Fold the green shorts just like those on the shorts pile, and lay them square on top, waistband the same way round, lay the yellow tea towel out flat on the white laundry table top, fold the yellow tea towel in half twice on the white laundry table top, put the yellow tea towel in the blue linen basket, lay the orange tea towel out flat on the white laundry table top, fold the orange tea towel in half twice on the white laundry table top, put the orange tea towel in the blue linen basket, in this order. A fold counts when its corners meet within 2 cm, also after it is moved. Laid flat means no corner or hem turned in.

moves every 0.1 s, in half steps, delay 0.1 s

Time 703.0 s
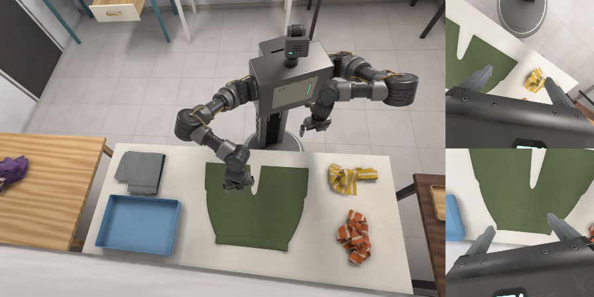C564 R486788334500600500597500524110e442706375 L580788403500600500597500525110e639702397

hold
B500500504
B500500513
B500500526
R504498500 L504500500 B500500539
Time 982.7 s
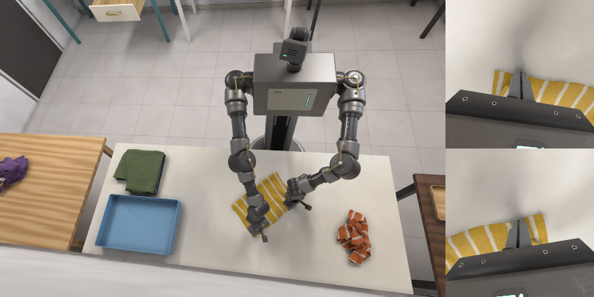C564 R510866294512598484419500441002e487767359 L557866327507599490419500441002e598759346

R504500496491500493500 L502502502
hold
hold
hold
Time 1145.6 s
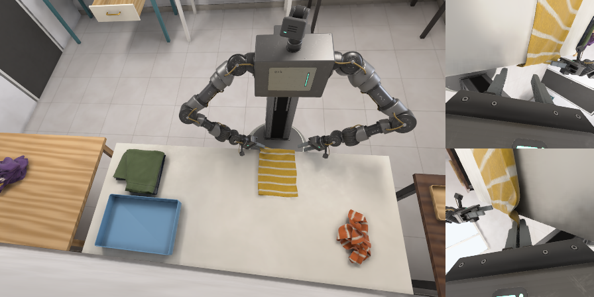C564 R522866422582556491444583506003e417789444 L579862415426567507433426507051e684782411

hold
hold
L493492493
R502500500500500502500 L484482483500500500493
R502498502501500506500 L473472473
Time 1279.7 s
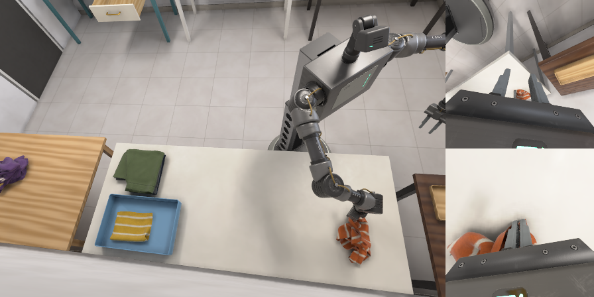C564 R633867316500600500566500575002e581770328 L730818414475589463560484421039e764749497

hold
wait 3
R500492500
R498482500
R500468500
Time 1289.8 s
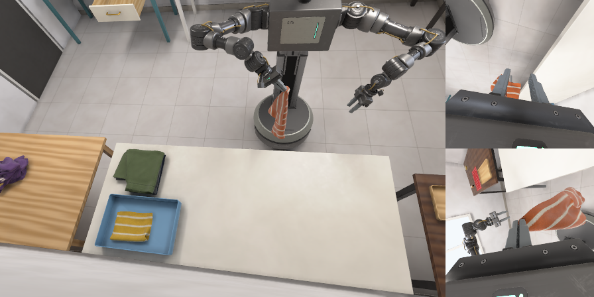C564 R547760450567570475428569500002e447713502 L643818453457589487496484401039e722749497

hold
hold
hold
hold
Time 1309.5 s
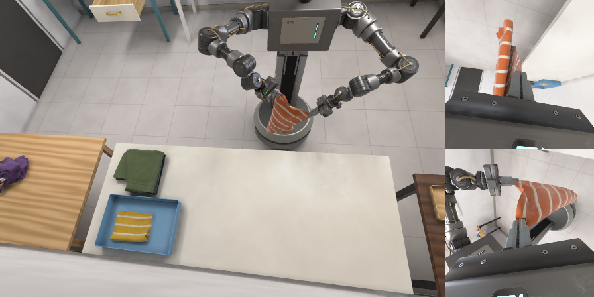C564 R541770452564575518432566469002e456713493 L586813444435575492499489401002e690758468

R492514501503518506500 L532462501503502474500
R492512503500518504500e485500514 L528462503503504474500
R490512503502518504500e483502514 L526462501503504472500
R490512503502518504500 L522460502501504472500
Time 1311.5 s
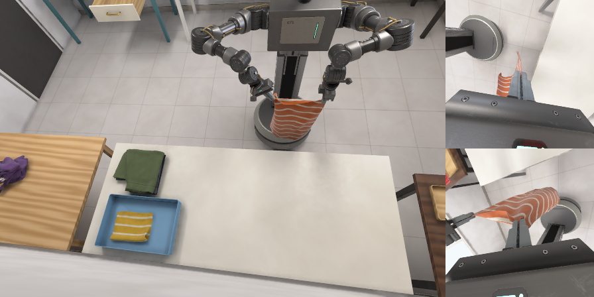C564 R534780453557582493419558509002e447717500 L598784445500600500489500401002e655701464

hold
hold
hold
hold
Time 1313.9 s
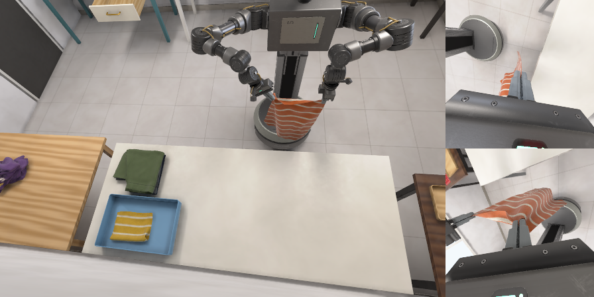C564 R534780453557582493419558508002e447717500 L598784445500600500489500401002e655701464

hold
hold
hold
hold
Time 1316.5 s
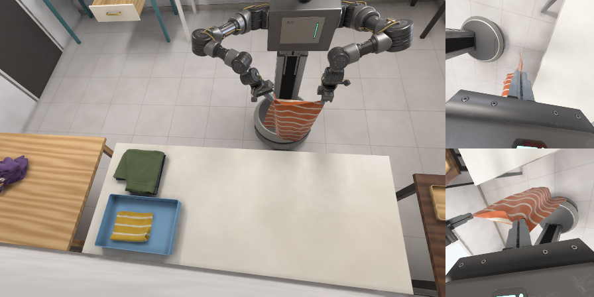C564 R534789457554584494416554509002e448720498 L599793449500600502488502401002e655704462

R502552524501500508500 L504550524506500499500
R503552526503500508500 L504550524
R502550524503500508500 L504548524504500500500
R500550524501500508500 L505548526506500499500
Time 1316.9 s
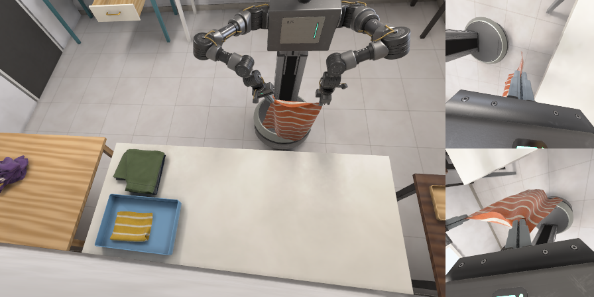C564 R535800462549587495413549510002e449724496 L600803454501600506489506401002e655711459

R502550524501500508500 L505548526506500499500
R503552526501500508500 L504550524506500499500
R500552524501500510500e513516485 L504550524
R500550524501500510500e513516487 L504550524504500500500e497534490
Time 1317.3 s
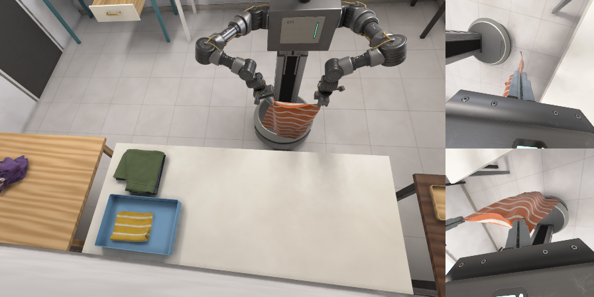C564 R535811467544590496411544510002e451729493 L601814459501600510489510401002e655719457

R502550524501500508500e513522485 L506548523506500499500
R502548524501500508500e513526485 L504546524
R502540520501500506500e515520484 L504538520504500500500e501542494
R501528514500500504500 L501526514
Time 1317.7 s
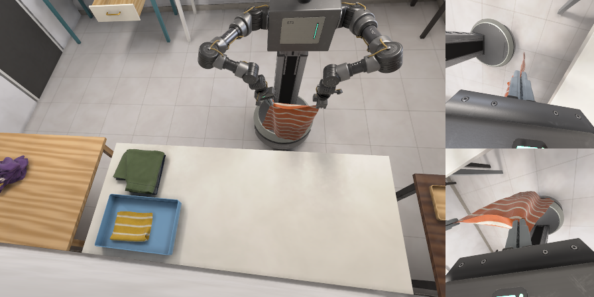C564 R536821472538592496408539510002e454734490 L602824464502599512489513401002e655727455

R501516508 L503514506
hold
L500500502
hold
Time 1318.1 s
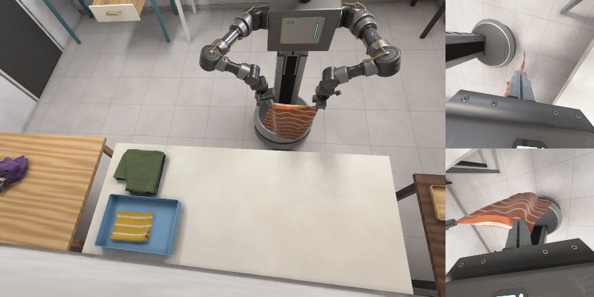C564 R536824473537593496408538510002e455735489 L602826465502599513489513401002e655729455

hold
hold
R500498498
hold
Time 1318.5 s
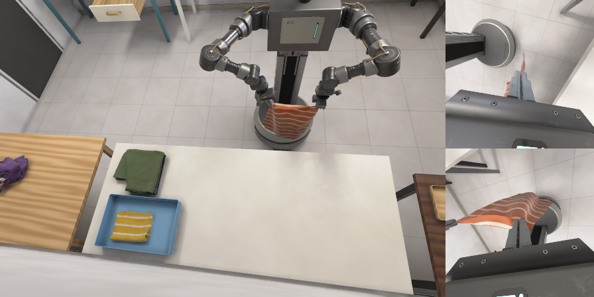C564 R536824473537593496408538510002e455735489 L602827465502599513489513401002e655729455

R500500498
hold
hold
hold
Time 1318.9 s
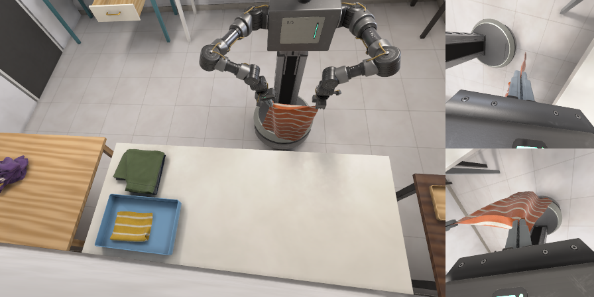C564 R536824473537593496408538510002e455735489 L602826465502599513489513401002e655729455

hold
hold
hold
hold
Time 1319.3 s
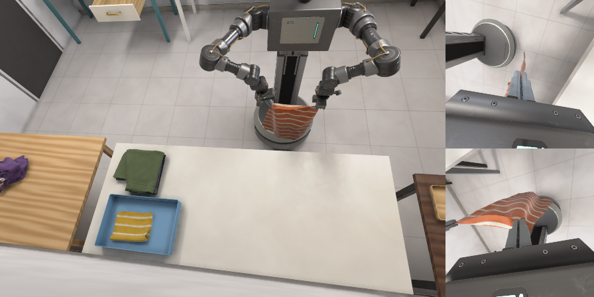C564 R536824473537593496408538510002e455735489 L602826465502599513489513401002e655729455

hold
hold
hold
hold
hold
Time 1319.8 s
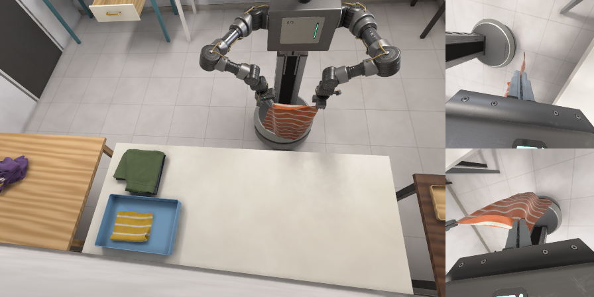C564 R536824473537593496408538510002e455735489 L602826465502599513489513401002e655729455

hold
hold
hold
B502500500
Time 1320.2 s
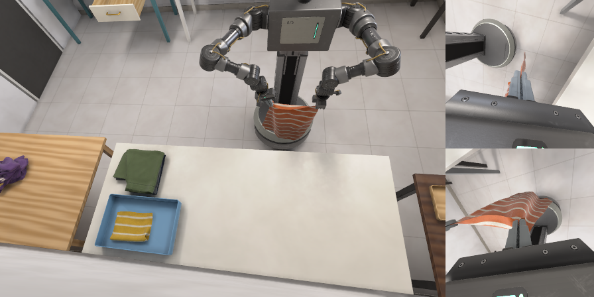C564 R536824473537593496408538510002e455735489 L602826465502599513489513401002e655729455

B508500500
B517500500
L500502496502502500500 B527500500
B535500499
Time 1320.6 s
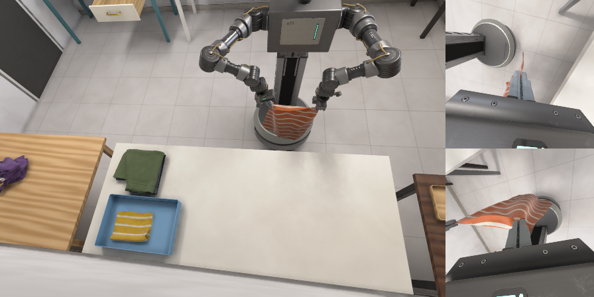C564 R535824467537593496408538510002e454735482 L601826459502599513489513401002e654729448

R499502494 L499502494502500500500 B543500499
B550500499
L500500498 B557500499
B561500499
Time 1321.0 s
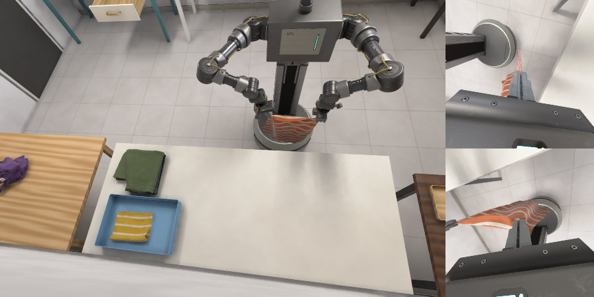C564 R532824446537593496408538510002e451735462 L598826438502599513489514402002e651729427

B565500499
B567500499
B568500499
B569500499
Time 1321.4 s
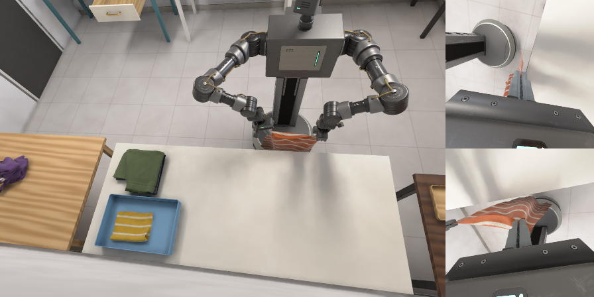C564 R529824416537593496408538510002e448735433 L595826409502599514488514402002e648729398

B568500499
B565500499
B561500499
B556500500
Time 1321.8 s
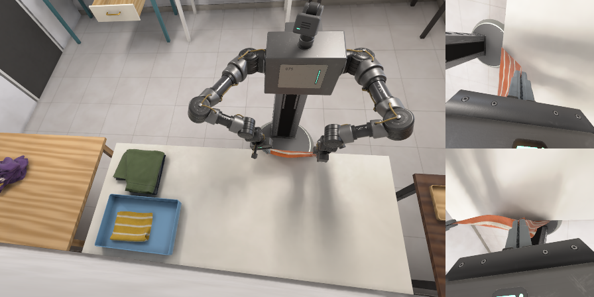C564 R525824388537593496408538511002e444735405 L591827380502599514488514402002e644729370

B551500500
B543500499
B536500499
B528500500
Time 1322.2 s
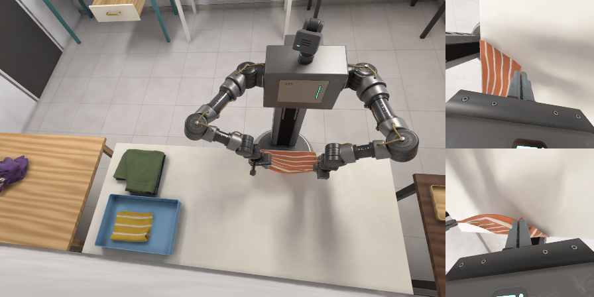C564 R522824368537593496408538511002e442735386 L589827360502599514488514402002e641729350

B519500500
B509500500
hold
hold
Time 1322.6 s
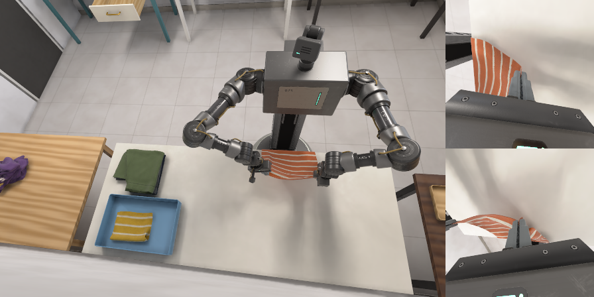C564 R522824363537593496408538511002e441735381 L588827355502599514488514402002e641729345

hold
hold
hold
hold
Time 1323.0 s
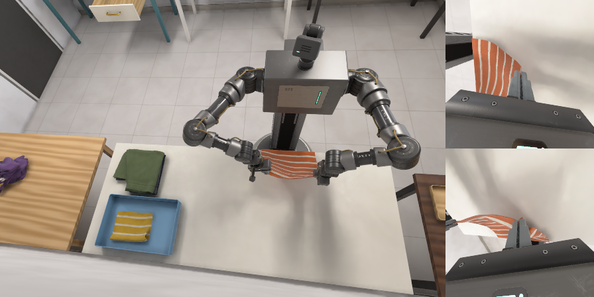C564 R522824364537593496408538511002e441735381 L588827356502599514488514402002e641729345

hold
hold
hold
hold
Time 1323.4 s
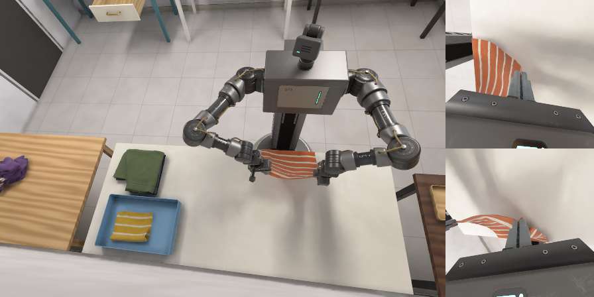C564 R522824364537593496408538511002e441735381 L588826356502599514488514402002e641729345

hold
hold
hold
hold
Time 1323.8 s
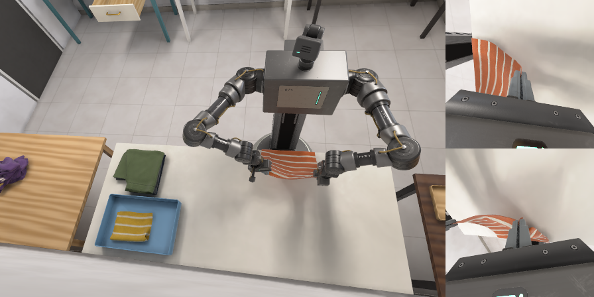C564 R522824364537593496408538511002e441735381 L588826356502599514488514402002e641729345

hold
hold
hold
hold
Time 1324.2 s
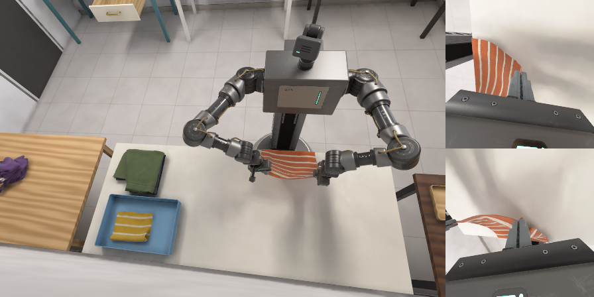C564 R522824364537593496408538511002e441735381 L588826356502599514488514402002e641729345

hold
hold
hold
hold
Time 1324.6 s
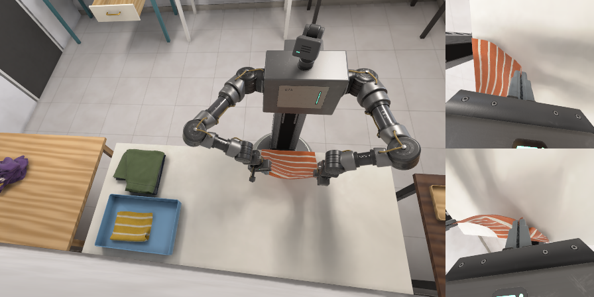C564 R522824364537593496408538511002e441735381 L588826356502599514488514402002e641729345

hold
hold
hold
hold
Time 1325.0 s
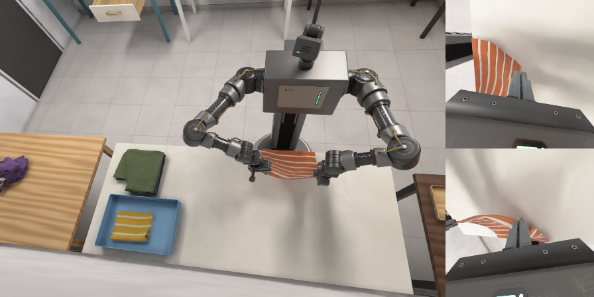C564 R522824364537593496408538511002e441735381 L588826356502599514488514402002e641729345

hold
hold
hold
hold
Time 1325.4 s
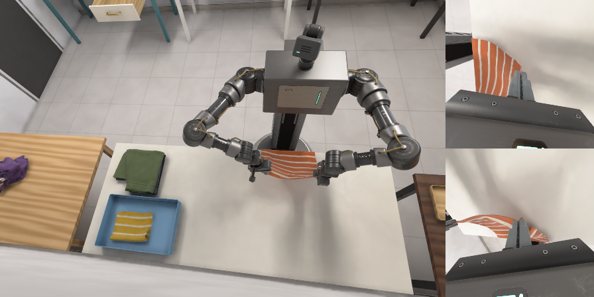C564 R522824364537593496408538511002e441735381 L588826356502599514488514402002e641729345

hold
hold
hold
hold
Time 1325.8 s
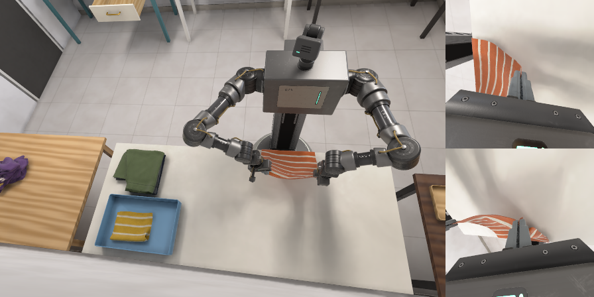C564 R522824364537593496408538511002e441735381 L588826356502599514488514402002e641729345

hold
hold
hold
hold
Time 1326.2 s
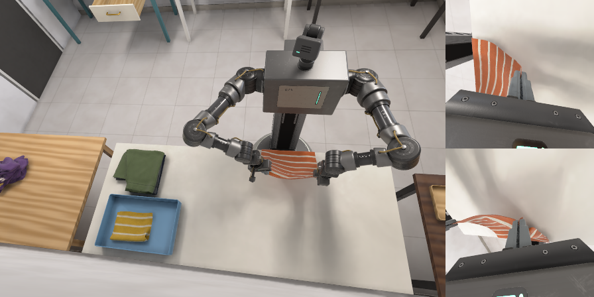C564 R522824364537593496408538511002e441735381 L588826356502599514488514402002e641729345

hold
hold
hold
hold
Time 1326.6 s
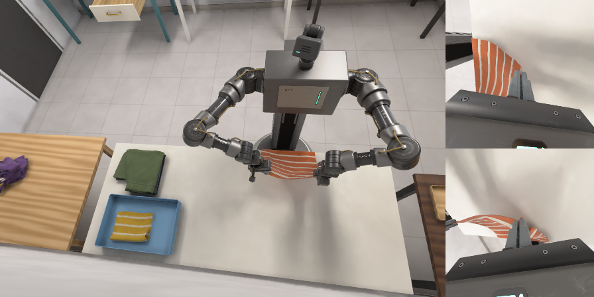C564 R522824364537593496408538511002e441735381 L588826356502599514488514402002e641729345

hold
hold
hold
hold
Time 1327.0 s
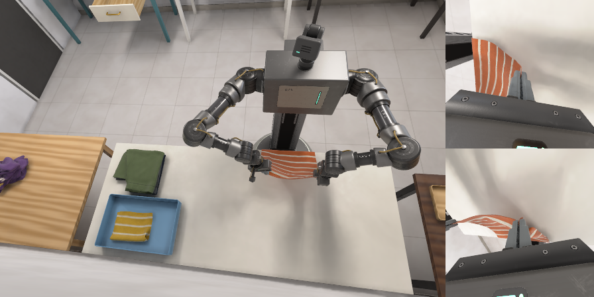C564 R522824364537593496408538511002e441735381 L588826356502599514488514402002e641729345

hold
R499504492 L499504494
R498508484500500502500 L499508486
R497514474 L498512478502500500500
R494518464500500502500 L497514470504498500500
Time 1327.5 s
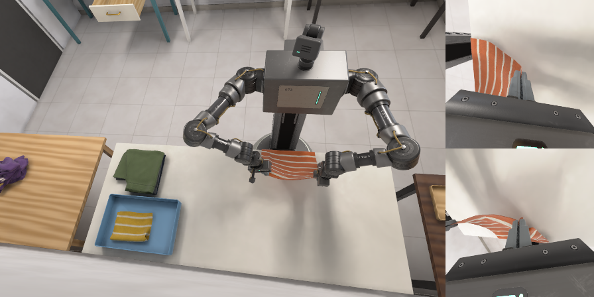C564 R522825362537593496408537511002e442736380 L588827354502599514488514402002e640730345

R494522460500500504500 L497516466
R494522460 L497518466502500500500
R494520462498500504500 L499518466502500500500
R494520462 L497518466
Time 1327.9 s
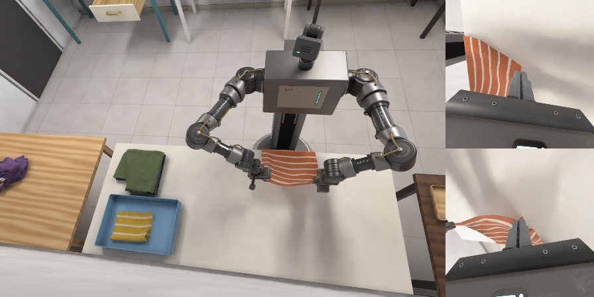C564 R520830353535594497407535511002e445738378 L587831347502599516489516402002e638733344

R494520462500500504500 L497518466502500500500
R496522460 L497518466504500500500
R496520460500500502500 L496518464
R494520462498498504500 L496520464502498500500
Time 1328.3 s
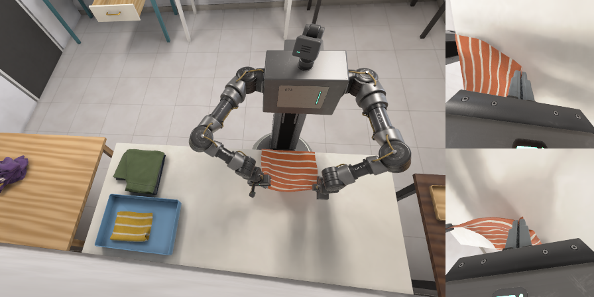C564 R519834345533594497406533511002e449741375 L586835340502598519489519402002e635736344

R494520462 L496520464502498500500
R496522462500500504500e528506483 L496520464
R496522460498502504500e528502481 L496520464
R494522460495502507500e527504485 L496520462
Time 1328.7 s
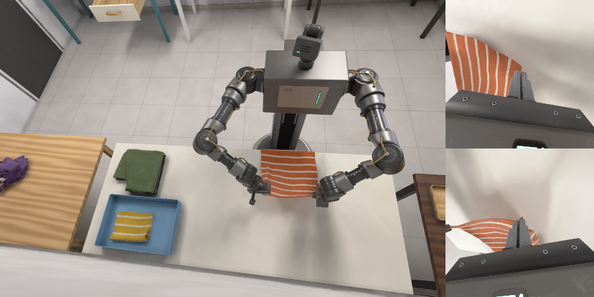C564 R518838337531595497405531510002e454742372 L585839332502598520490520403002e630740344

R494522460493502509500e527510485 L496522462498500500500
R496520460493502509500 L496520462494500501500
R496522462493502509500 L496524462494500501500
R496522462493502509500 L498522462494500501500
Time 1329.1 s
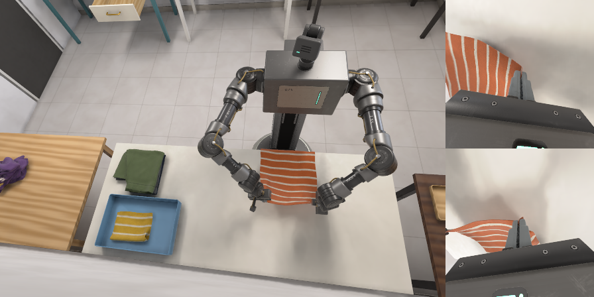C564 R517843329526596492404526510002e460745369 L585844324502598518490518402002e625744344

R496522462493502509500 L496522460494500501500
R496520460493502509500 L494520460494500501500
R496520460493502509500 L496520460492500501500
R496520458493502509500 L496520458490500501500
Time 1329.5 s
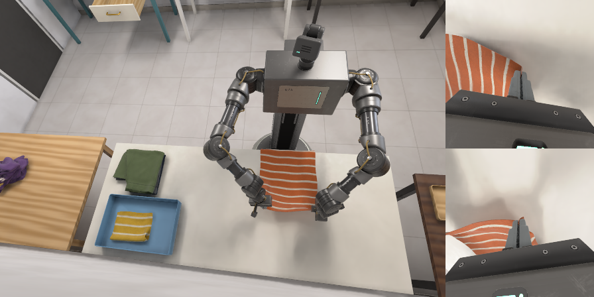C564 R516848320520597487403521510002e466748366 L584849316501599514490514402002e620748344

R496518460493502509500 L496520458490500501500
R498516460493502509500 L496518460490500501500
R497514466495500507500 L497512466492500501500
R498510476497500506500 L498508476494500501500
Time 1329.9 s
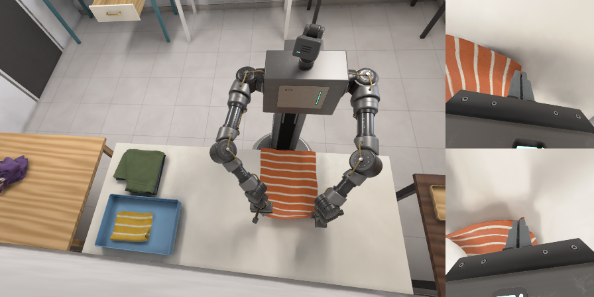C564 R516852312514598483402516510002e473750364 L583852307501600507490507401002e615752345

R499504488 L499506488
hold
R500498502498500500500
R500500502
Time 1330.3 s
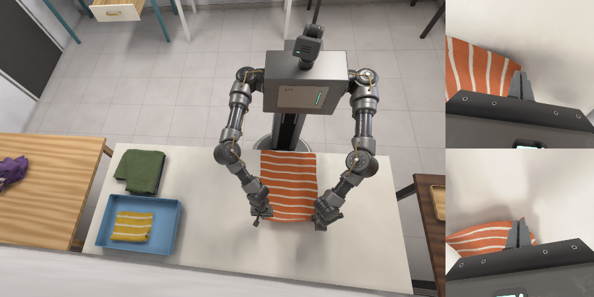C564 R515853310512598482401514510002e475751363 L583854305500600505490505401002e614753346

hold
hold
hold
hold
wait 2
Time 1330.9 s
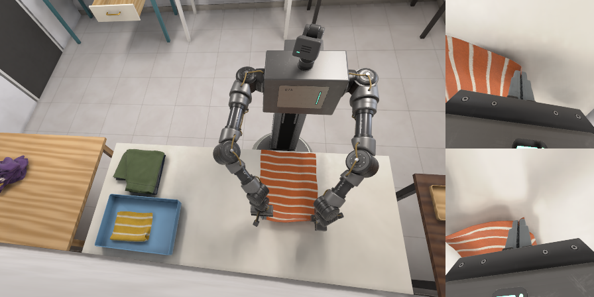C564 R515853310512597481401514510002e475751364 L583854305500600505490505401002e614753346

R498504498 L500502498
R497506494500500502500 L500504498
R499510492502500504500 L500508496498500500500
R501514490503500506500 L499512492
R499516488501500506500 L499514492498502500500
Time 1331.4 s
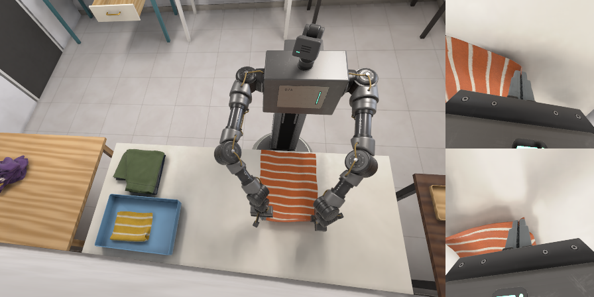C564 R515854308510598482401512510002e478753363 L583855304500600505490505401002e613755346

R499516488499500508500 L497516492498502500500e486524505
R497518488 L499516492e491526509
R499518490501500506500 L499516492498500500500e489522507
R497518490501500508500 L499516492496500500500e490520503
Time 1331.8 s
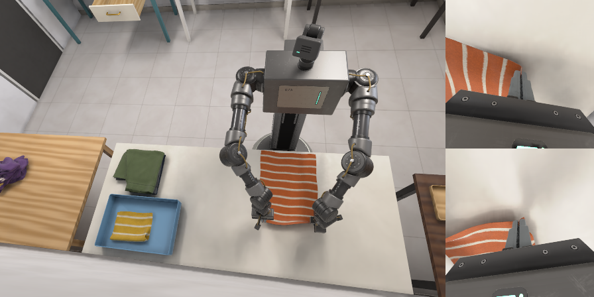C564 R515858306506598482401508510002e484756362 L582858302500600504489504401002e610759347

R499518492501500508500 L499518492
R499520492501500508500 L499520494496500500500
R499518494501500508500 L499518492496500500500
R499518494 L499518492496500500500
